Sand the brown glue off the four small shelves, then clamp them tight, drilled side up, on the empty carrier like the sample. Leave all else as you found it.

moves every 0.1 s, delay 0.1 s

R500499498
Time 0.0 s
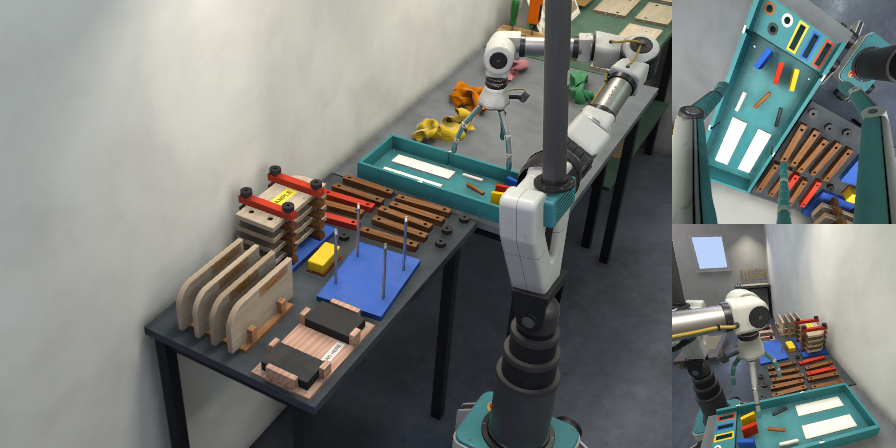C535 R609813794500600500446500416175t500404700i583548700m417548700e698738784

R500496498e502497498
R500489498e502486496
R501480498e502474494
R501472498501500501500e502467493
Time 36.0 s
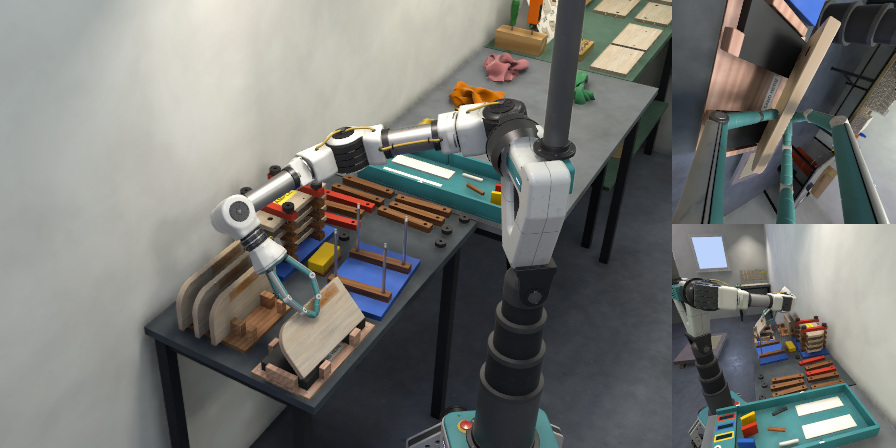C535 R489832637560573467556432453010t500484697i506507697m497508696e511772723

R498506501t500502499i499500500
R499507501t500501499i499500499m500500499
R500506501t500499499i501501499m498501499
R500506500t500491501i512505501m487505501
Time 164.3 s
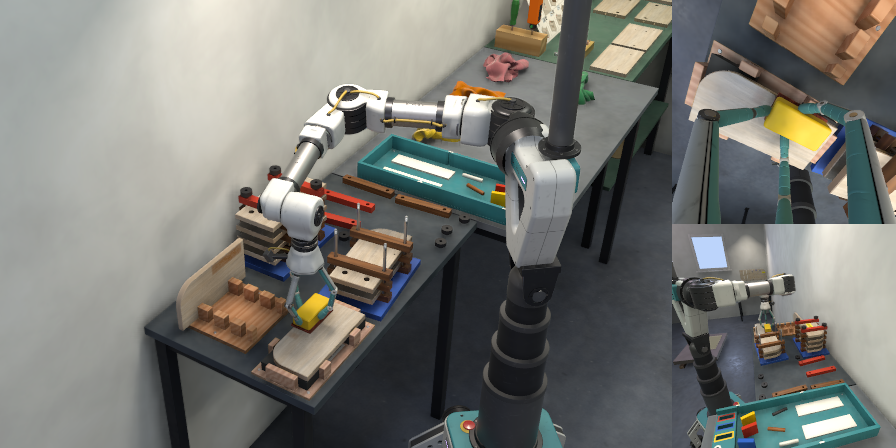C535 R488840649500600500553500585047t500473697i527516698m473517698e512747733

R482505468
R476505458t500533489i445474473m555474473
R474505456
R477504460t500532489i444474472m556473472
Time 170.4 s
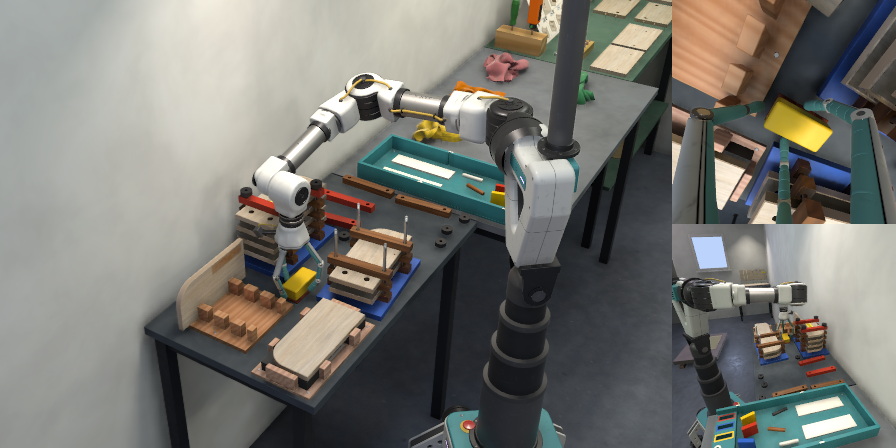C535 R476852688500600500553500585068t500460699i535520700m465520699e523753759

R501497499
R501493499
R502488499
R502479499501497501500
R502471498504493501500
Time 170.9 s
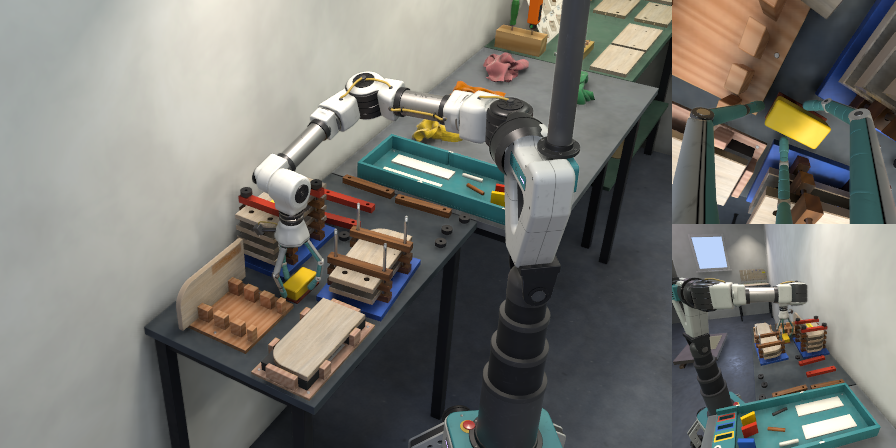C535 R476849688500600501553500585068t500460699i535520700m465520699e523752759

R505464490509484502500
R509463479514476503500
R516471465518469504500
R523481452521465504500
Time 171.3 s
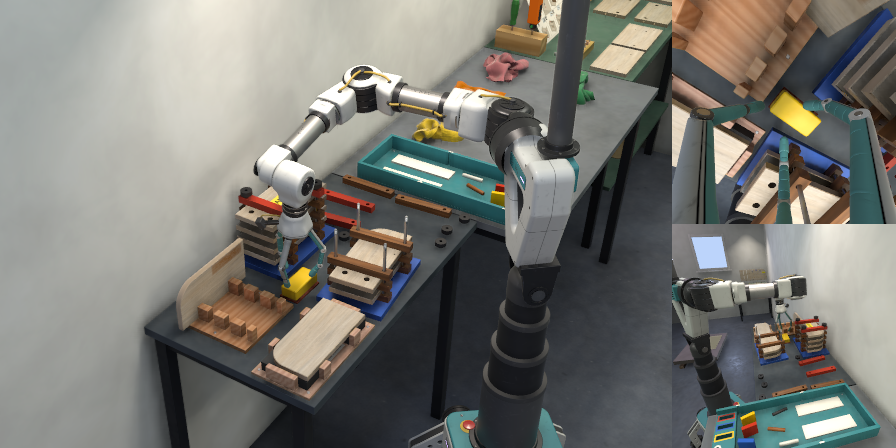C535 R478837683494599513530489595068t500460699i535520700m465520699e519744751

R529490442522462504500e472482425
R532494436523461505500e475484414
R534496434523460505500e481486409
R535497434523460505500e489489406
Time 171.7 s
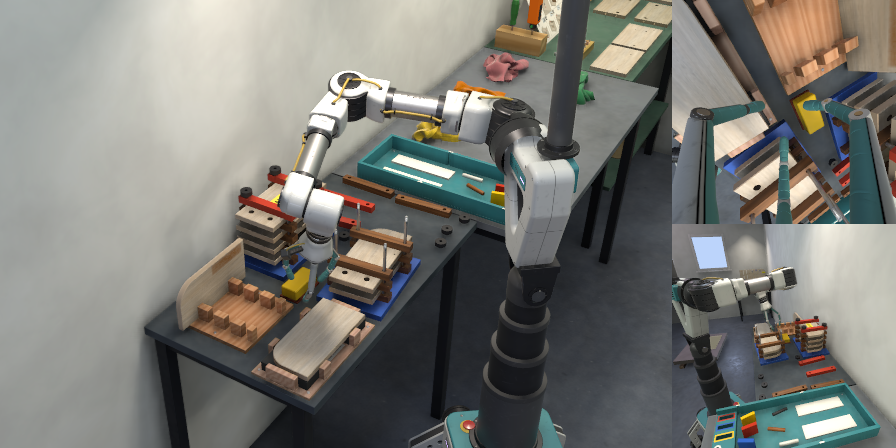C535 R488834663477592533487463592068t500460699i535520700m465520699e510738723

R535498435523460505500
R534497435523460505500
R534500438522461505500
R531503444520464504500
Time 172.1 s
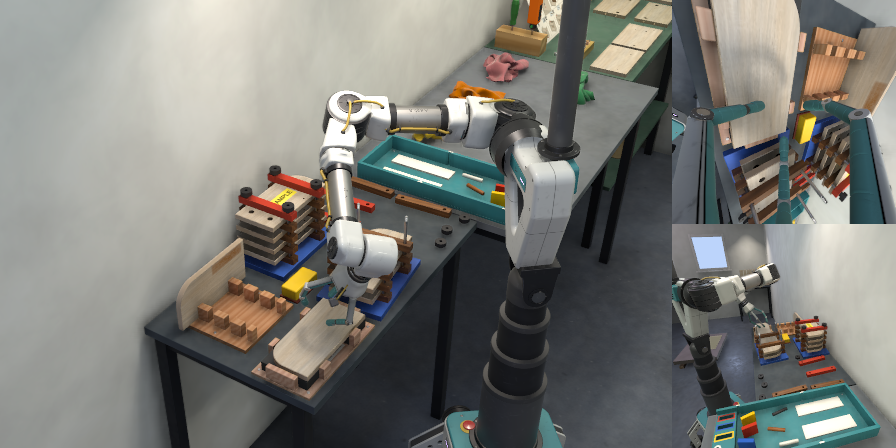C535 R498833642454579541452439563068t500460699i535520700m465520699e511736689

R523513458515472504500
R513523474510481502500
R502530490505490501500
R494531500
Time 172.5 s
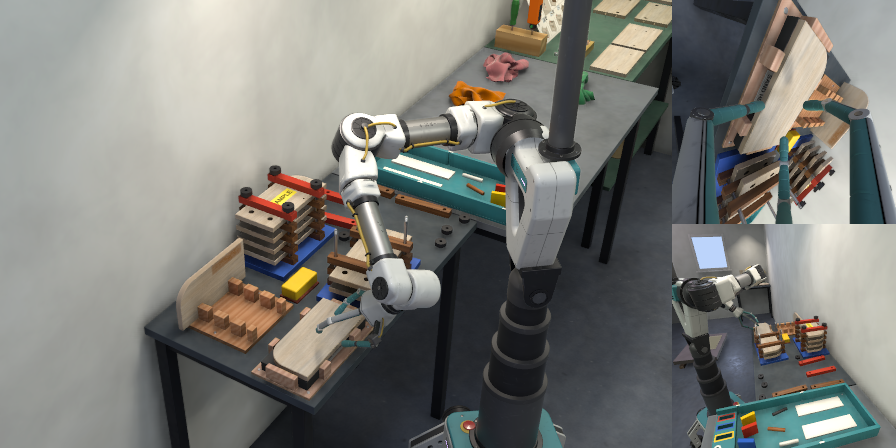C535 R503839630440571538440429538068t500460699i535520700m465520699e516739672

R488526507
R483517512t500502500i498499499m502499500
R483506512t500503500i495497499m504498500
R486497510t500512498i484491497m515491497
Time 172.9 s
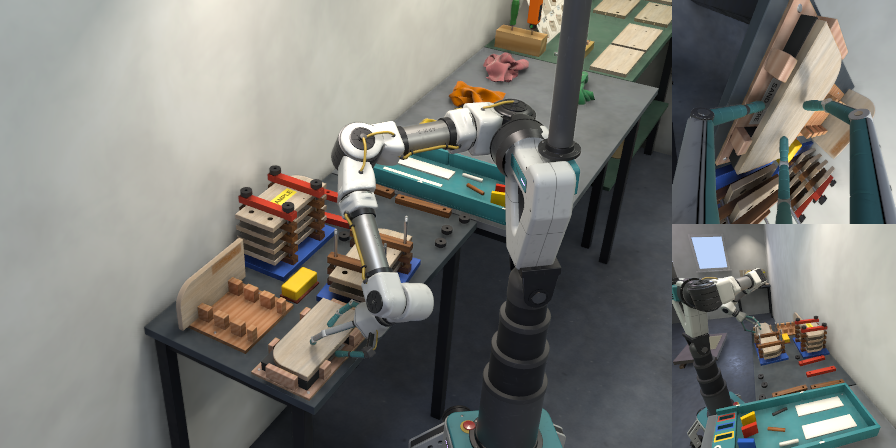C535 R497847633440571537440429537064t500462699i533519699m466519699e515743674

R492490506t500503500i497499500m502498500
R496486503t500506499i495497499m506497499
R499485500t500515497i485491496m516491496
R500487500t500525494i474485491m527485491
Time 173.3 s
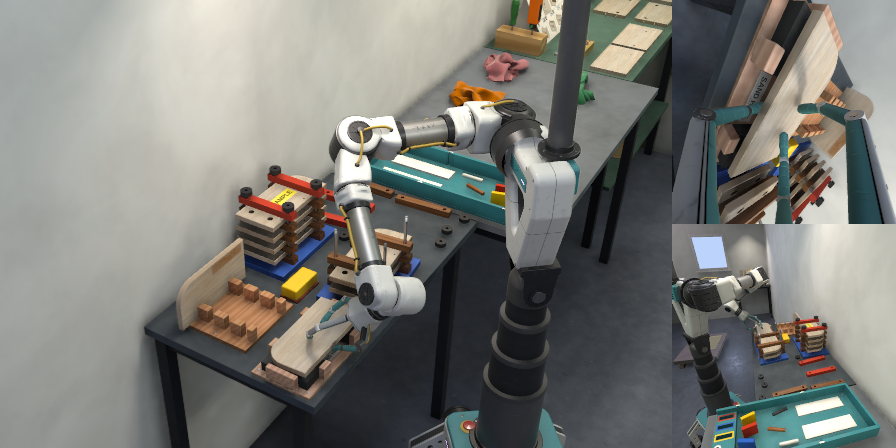C535 R495843635440571537439430537042t500467698i521512697m478513697e514740677

R500490500t500531490i467481485m533481485
R500492501i478486489m522487489
R499492501t500523494i485488495m514489495
R499492500t500524494i484487494m516488494
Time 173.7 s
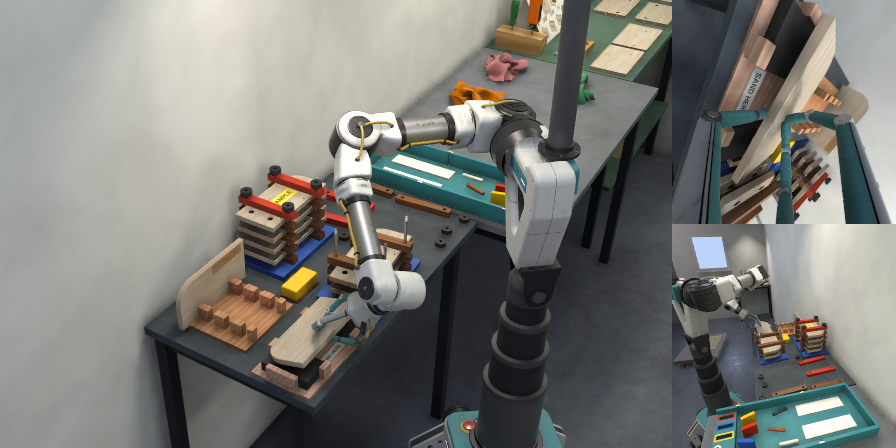C535 R495840635440571537440429537010t500480695i504506692m496506691e514738677

R499492501t500535487i471480484m529480484
R498493501t500535485i470479481m530479482
R498493501t500535485i469478480m531478481
R498493501t500535485
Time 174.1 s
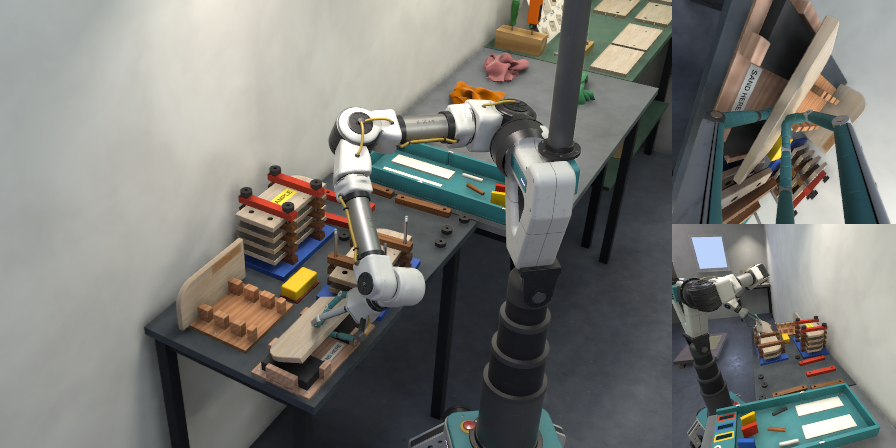C535 R494838635440571537440429537009t500482696i503506693m496506693e514736678

R497494502i468477479m531478480
R497494502
R496493502
R495493503m532477479
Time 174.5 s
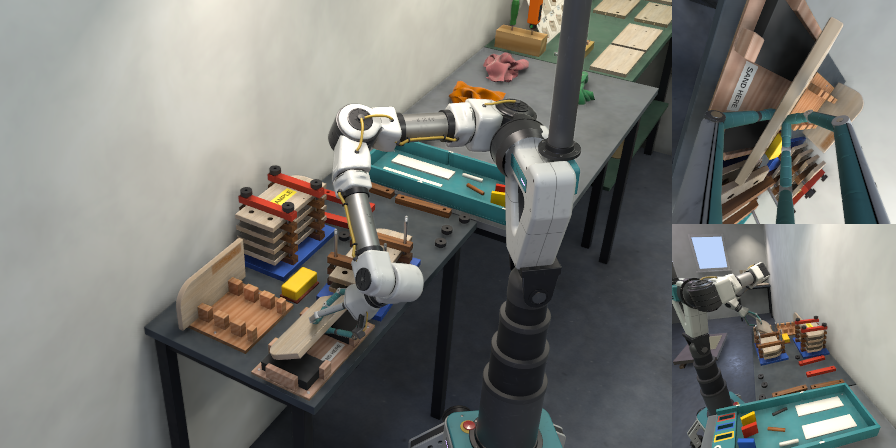C535 R493836636440571537440430537008t500483695i503506693m496506693e514735679

R495493503
R495494503
R496496503
hold
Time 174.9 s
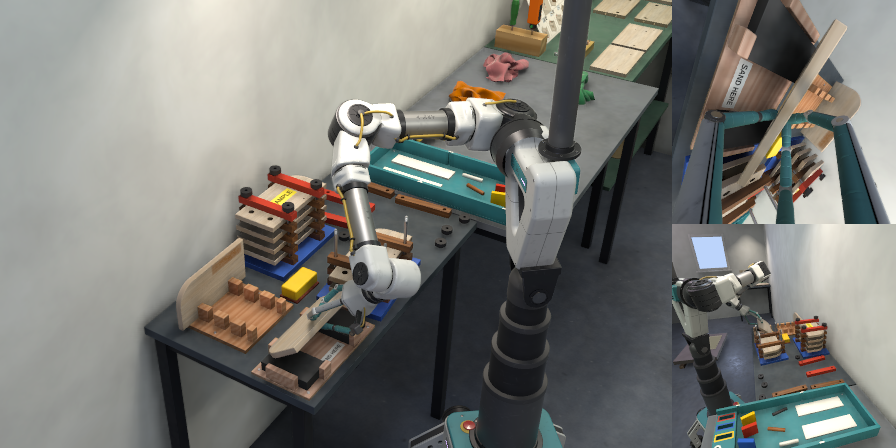C535 R492834636440571537439430537008t500484694i503506693m496507694e514733681

hold
hold
R498493502
R497484503499500498500
R497470503495500492500
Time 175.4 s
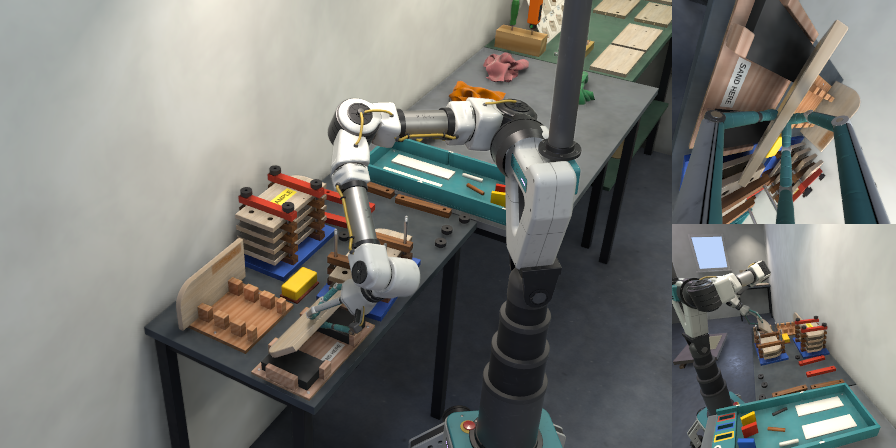C535 R492833637440571537439430537007t500485694i503506694m496507694e513732683

R498456502491501486500
R499444502485503479500
R498440502480508477500
R496446502478517481500
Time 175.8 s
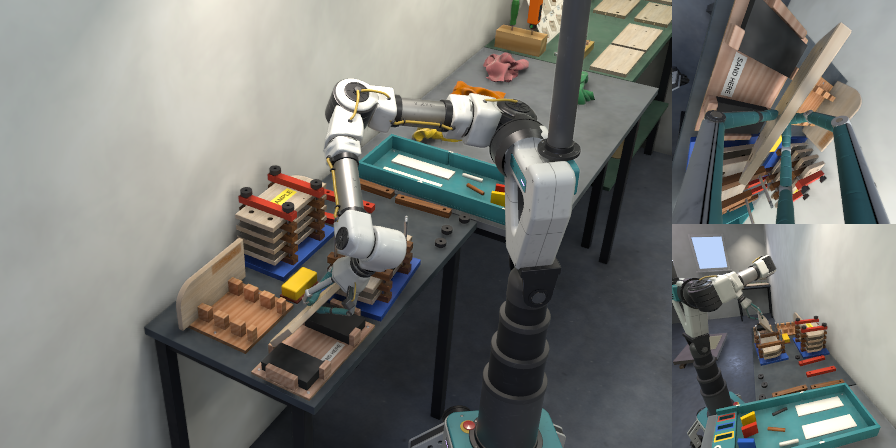C535 R491819637456585528429447546007t500485694i503507694m496507694e512723702

R494456502479528489500
R494467502480541498500
R494474502482552504500
R493478503483559507500
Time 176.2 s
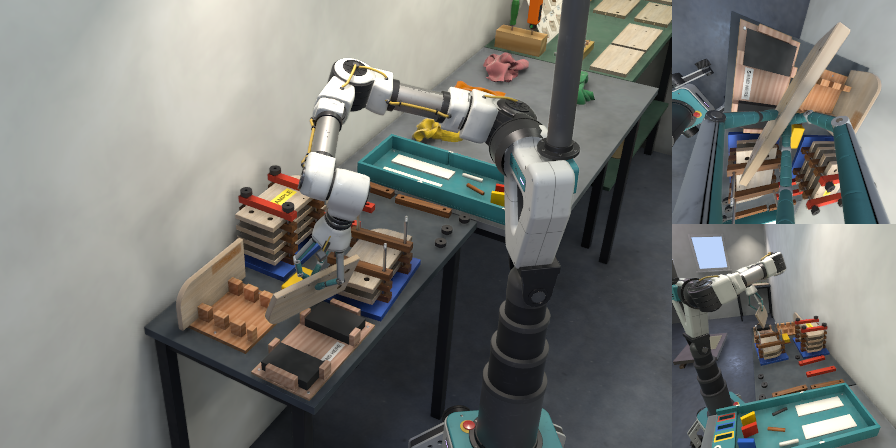C535 R490806638475595516447472580007t500485694i503507694m496507694e512722714

R493480504484561508500
R493481505484562509500e503492509
R495481505484562510500
R497483506484562513500
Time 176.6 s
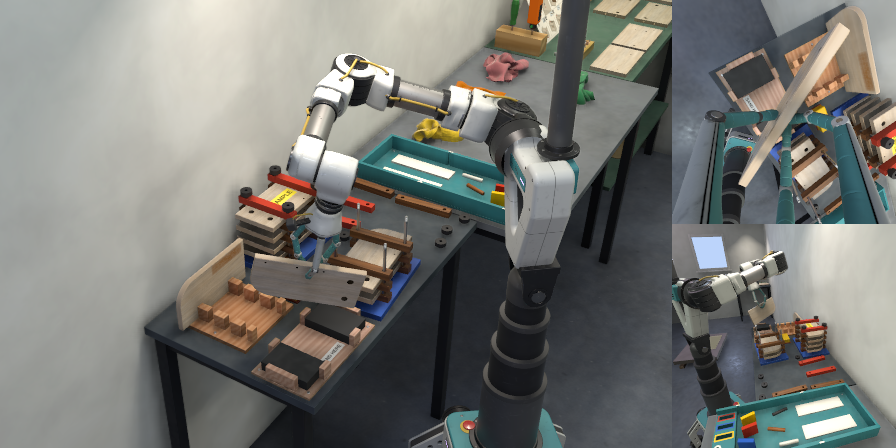C535 R488800639478596514518489598008t500485694i503507694m496507694e513720717

R501485506484561515500
R504488507484560518500
R507490507485559519500
R508491507486557520500
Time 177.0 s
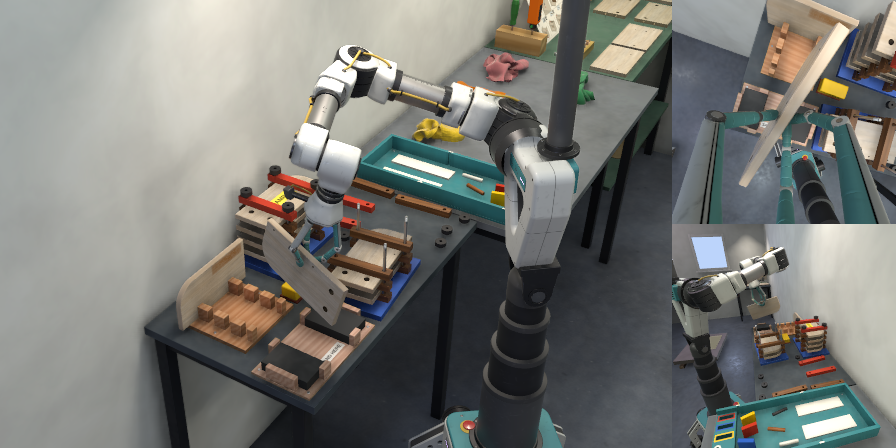C535 R487795642470594514578515560008t500485694i503507694m496507694e514716720

R509492506486554519500
R509493507486547522500e504487495
R511495509487537525500e505484498
R514498512489519530500e507482500
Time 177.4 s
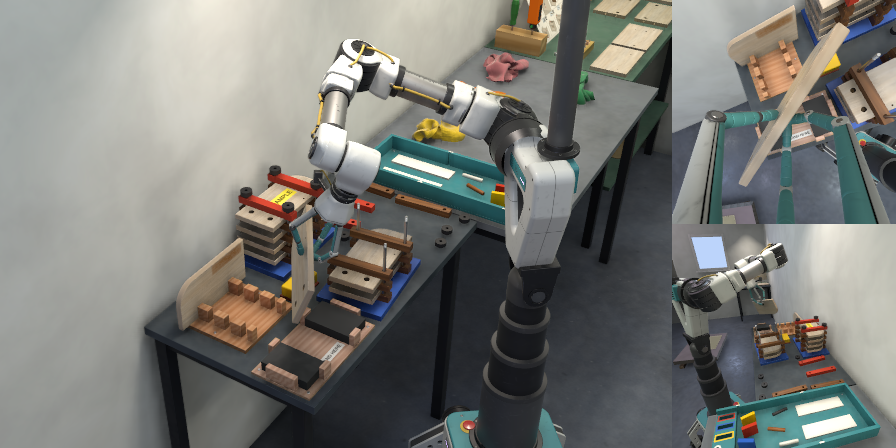C535 R488793645458589520591542501008t500485694i503507694m496507694e516711718

R515501514492504533500e507483501
R515503514495494531500e506486500
R512503512497491527500e504489496
R508501507499493517500
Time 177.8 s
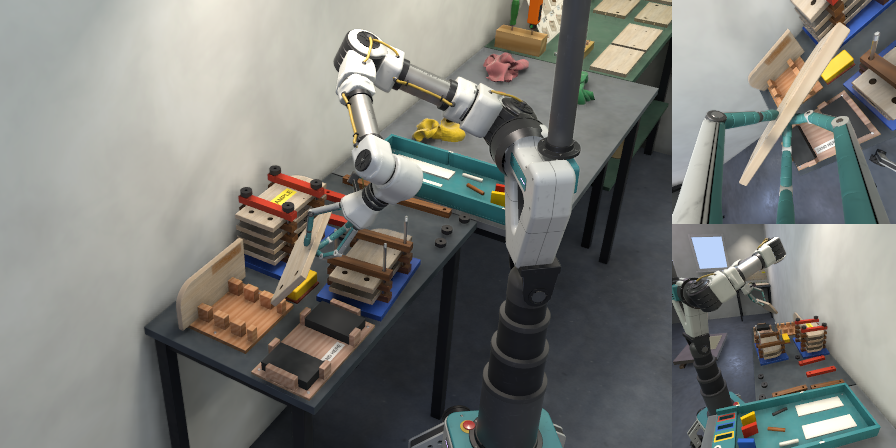C535 R491793650430570515569572489008t500486694i503508694m496508694e518706717

hold
hold
hold
R502498499
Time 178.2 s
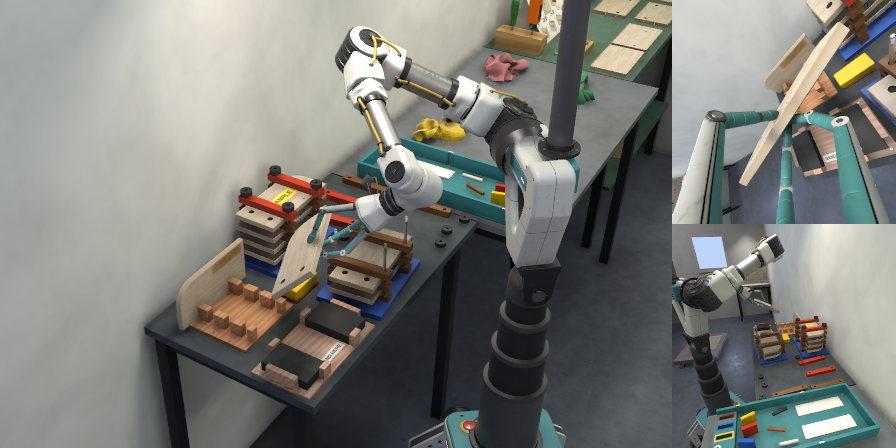C535 R491793651422562511561579492008t500486694i503508694m496508694e518705716

R502498499500500501500 B499500499
B493498490
B480495474
B467491458
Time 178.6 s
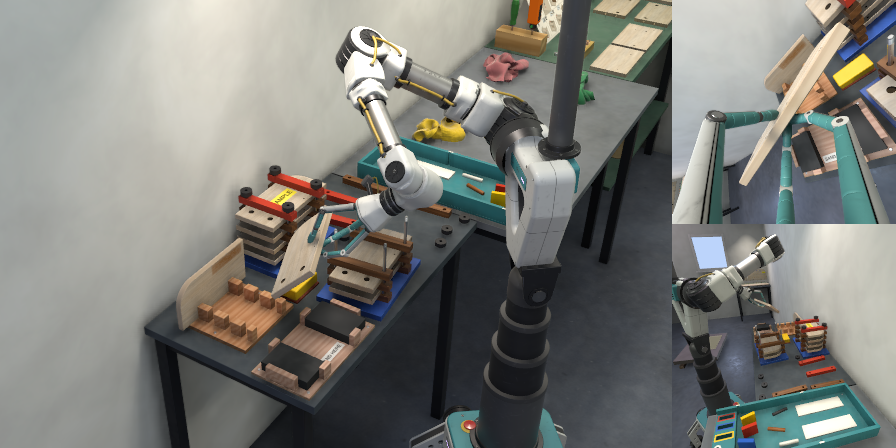C535 R492793654422562513561579491008t500486694i503508694m496508694e524705721

B457489445
B452488438
B451489437
B455490442
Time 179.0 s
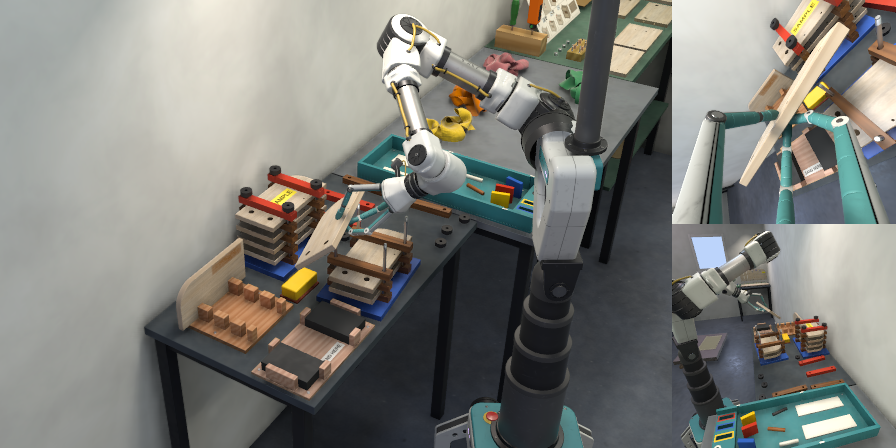C535 R513793683425562525558579480008t500486694i503508694m496508694e556705743

B464492453
B477495469
B490499487
hold
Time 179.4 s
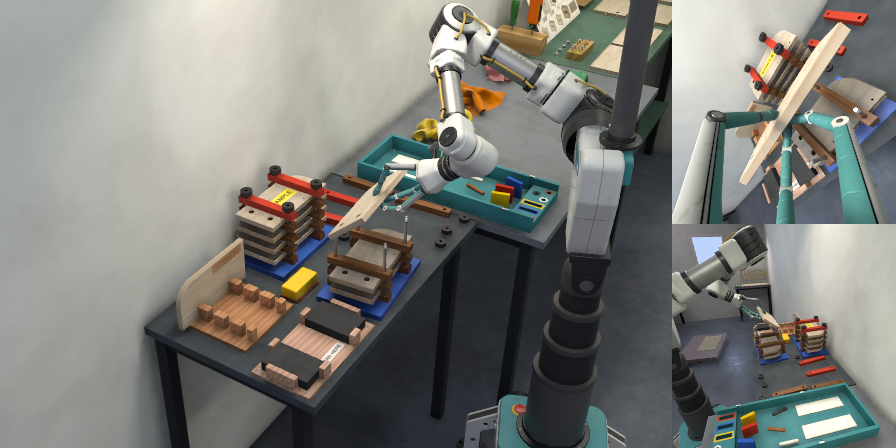C535 R530792700429561534555579473008t500486694i503508694m497508694e575705751

hold
hold
hold
hold
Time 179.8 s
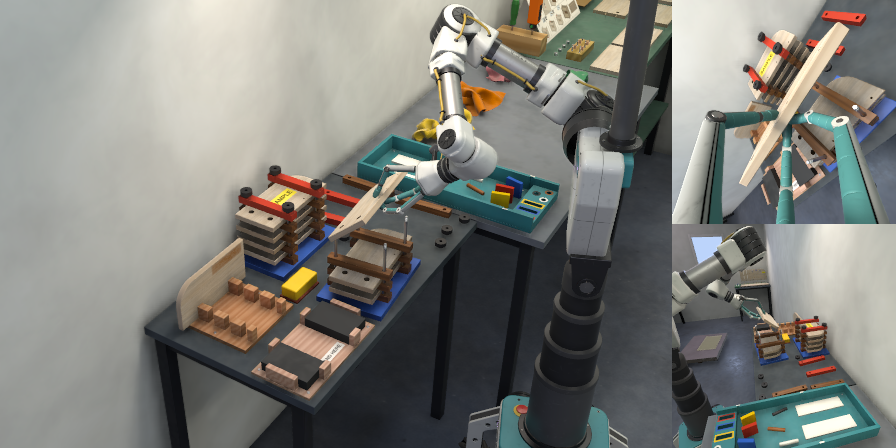C535 R529793698429562534556579474008t500486694i503508694m496508694e575705752

hold
hold
hold
hold
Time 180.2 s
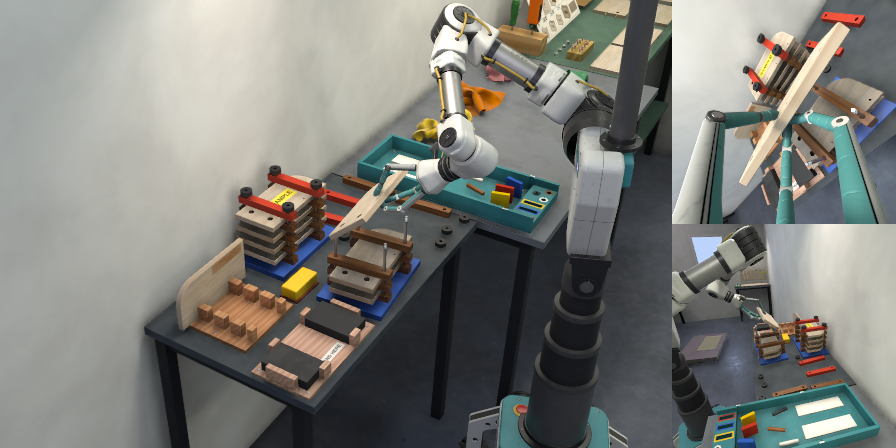C535 R529793700429562534556579473008t500486694i503508694m496508694e575705752

R504506499501499503500
R506515499501499506500
R507527499502498507500
R505535499502499507500
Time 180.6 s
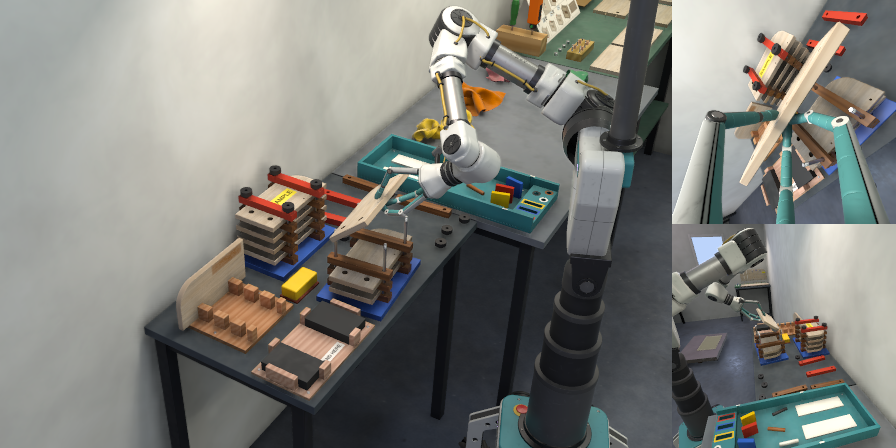C535 R530797700426558534552582475008t500486694i503508694m496508694e572709749

R504541499502499506500e481530480
R504542499502500506500e481532478
R504537498503500506500e483530476
R504530497503500506500
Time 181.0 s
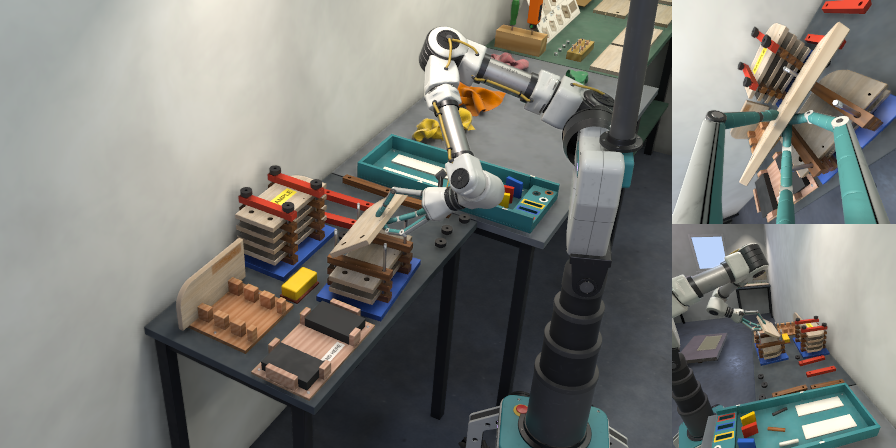C535 R531812700422552535546586477008t500486694i503508694m496508694e566719741

R503523497504500507500
R503519498504500507500
R503514498503500506500
R504511498502500504500
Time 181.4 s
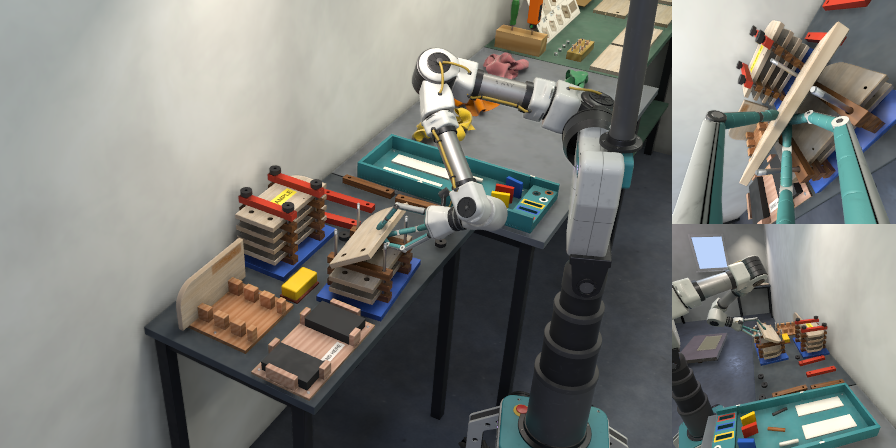C535 R531819700418544537540590481008t500486694i503508694m497508694e562728733

R504508498
R504508498t500528489i471477481m529478481
R502509498t500523492i476480485m523481485
R501512499t500516495i483486491m516486491
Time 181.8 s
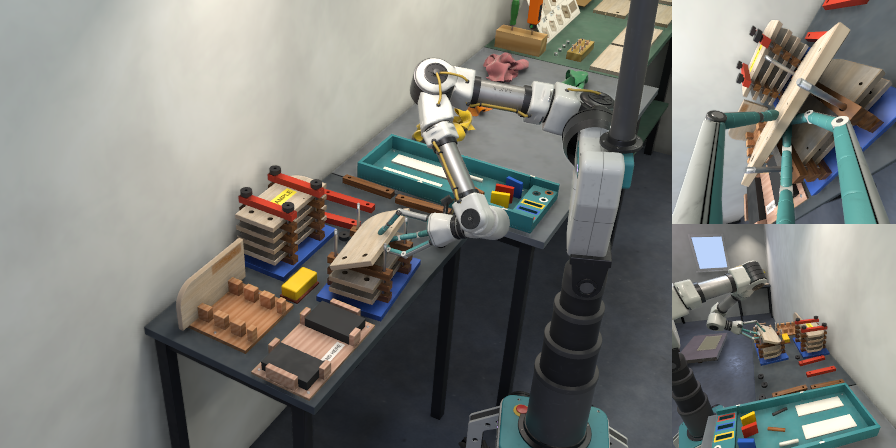C535 R532822699417542537538591481008t500486694i503508694m497508694e561732731

R500513499t500505498i494495497m506495497
R501513499t500499500i500500499m500499500
R502512498i500499499m500499499
R505511497
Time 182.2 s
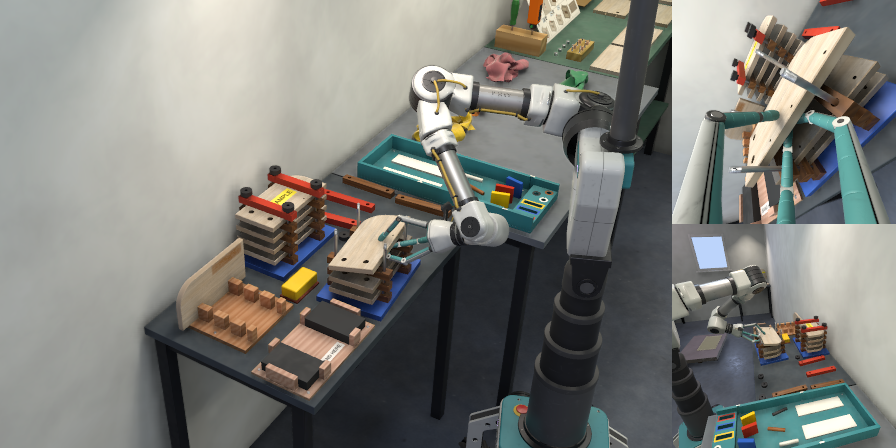C535 R532827699417542537538591481013t500485694i505511695m495510696e560736730

R509510495t500499500i500498499m500498499e498509492
R512508493t500496500i502500499m497500499
R515505492t500496500i503499499
R518504490t500497500m497499499
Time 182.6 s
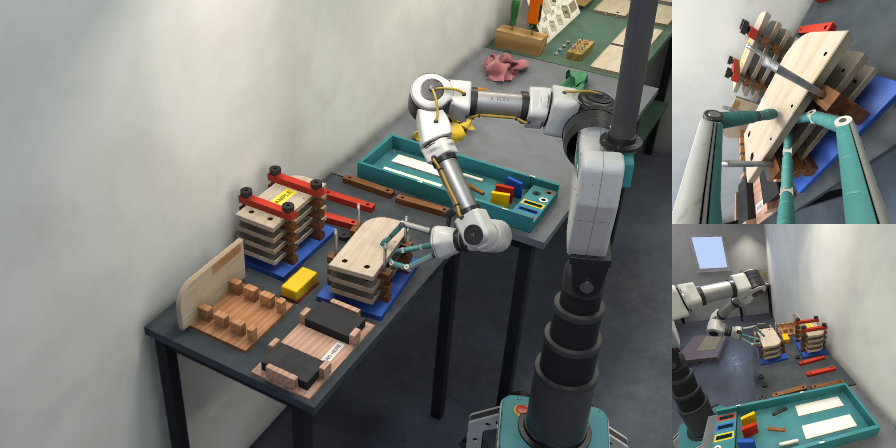C535 R535831698417542537538591481018t500481694i508511695m492512695e559740726

R518501491t500501500
R516500491t500503500
R511499494t500504500m501500500
Rt500503500i499500500
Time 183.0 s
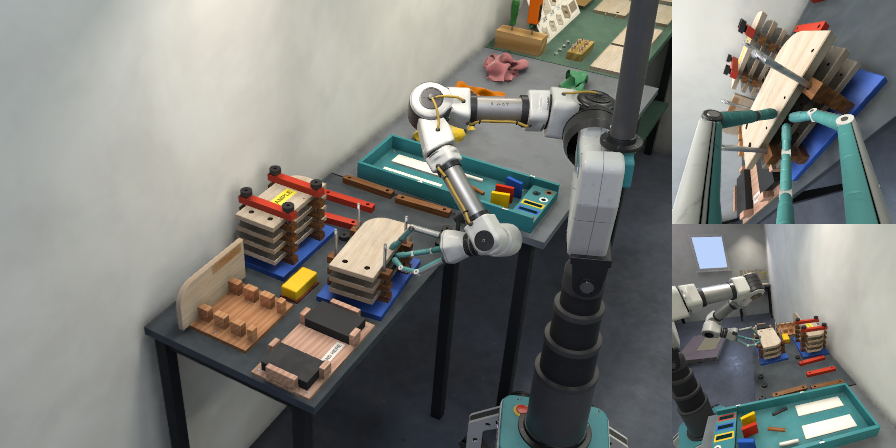C535 R541831695417542537538591481017t500482695i509510694m491510694e559743723

Rt500504499
Rt500504499
Rt500505499
R502499498500500499500
R506494495498501494500t500505498e500483504
R511488492495501487500t500506498e503467510
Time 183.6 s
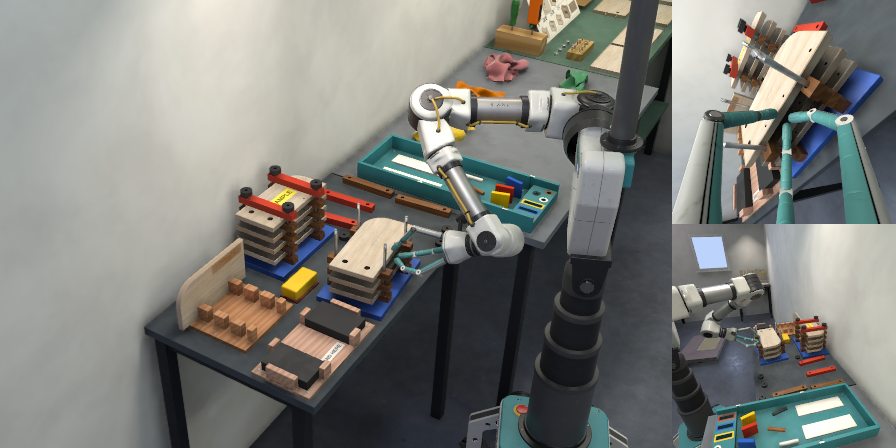C535 R542831695418544537540590481015t500484695i508510694m492510694e559742723

R513479491491502478500
R514472493487502471500t500494503i509503503m491502503
R511465497484501467500t500489505i512503504m488503504e527455585
R507460501483499465500t500489505i512503504m489502504e537462592
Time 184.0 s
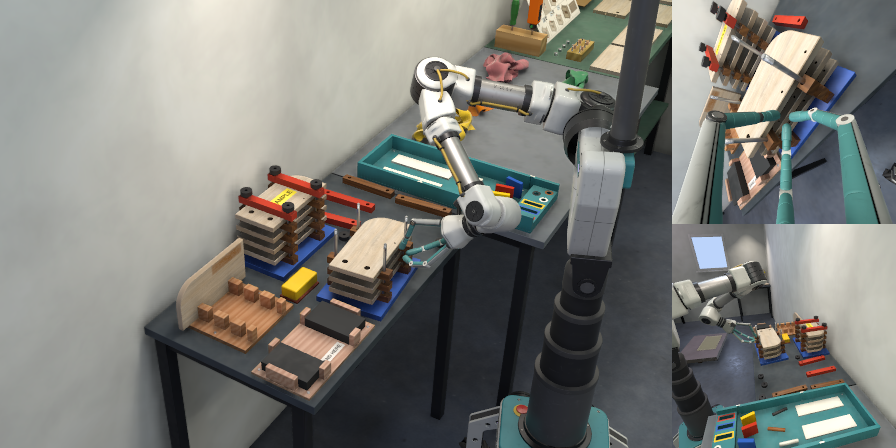C535 R547825692437571531564570469026t500481696i515512697m484512697e563727740

R504453502486495467500t500492503i508502502m493502502e542468587
R502449503489491471500m496501501
R501452509494485477500
R502460517498480482500t500499500
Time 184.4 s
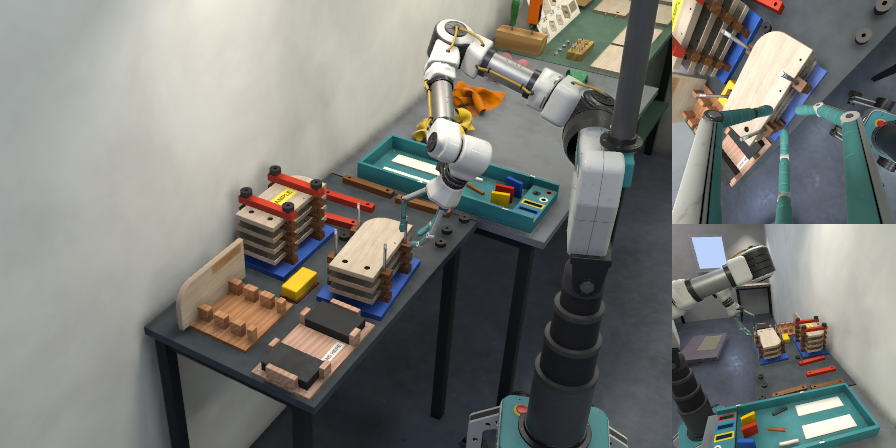C535 R550810693465592516587538469040t500474699i523514699m477514699e576718766

R505478532501476486500t500499500m499500500
R507496545503475488500
R508512557504474489500e546519556
R509521562504474489500
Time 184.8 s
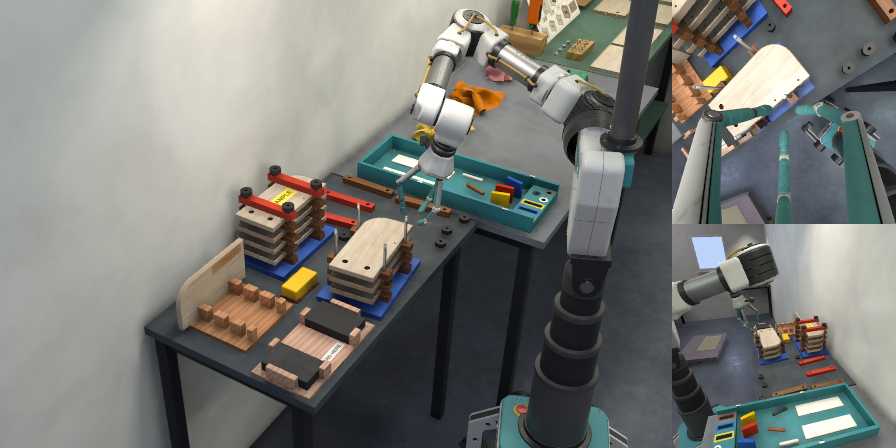C535 R552807707477597510597524497041t500473699i523514699m477514699e590721784

R510524564504474489500
R511525564504474489500
R510525564504473489500
R510525564504473489500e550521532
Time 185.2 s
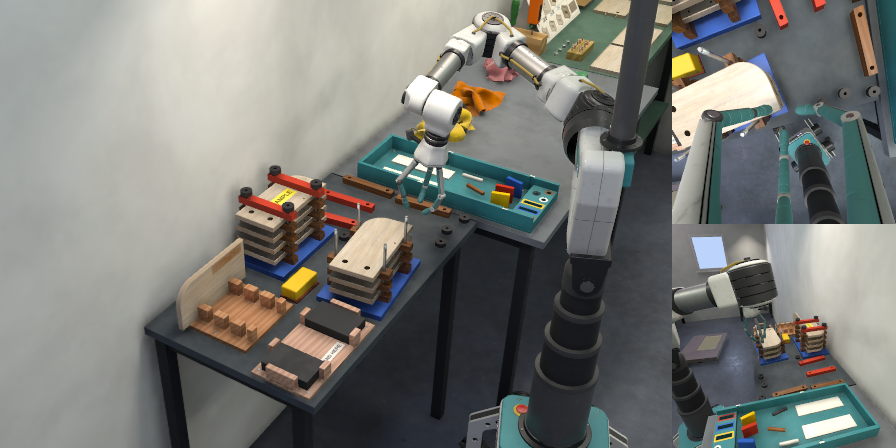C535 R556816730487599508595510528041t500473699i523514699m477514699e607730800

R510525564504473489500e546517525
R510525563504474489500
R510525563504474489500
R510525563504474490500
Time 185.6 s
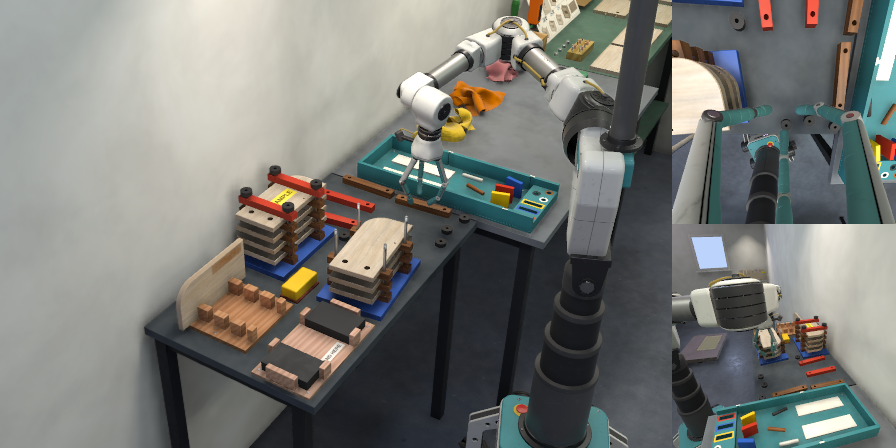C535 R559825753497599510582496557041t500473699i523514699m477514699e621736808

R511525563504473490500
R510525562504473490500e525510508
R510527558504476490500
R509531552504479491500
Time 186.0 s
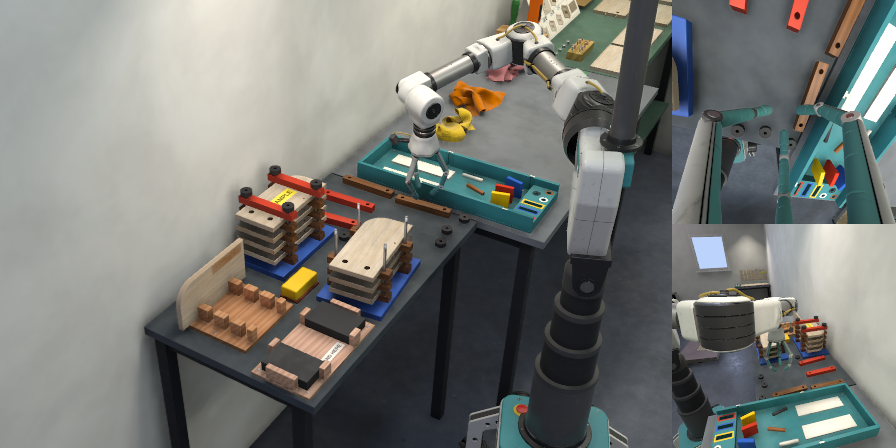C535 R563834775506599515559485579041t500473699i523514699m477514699e630740812

R508533540503484494500
R506530528502489496500
R504519514
R503509505
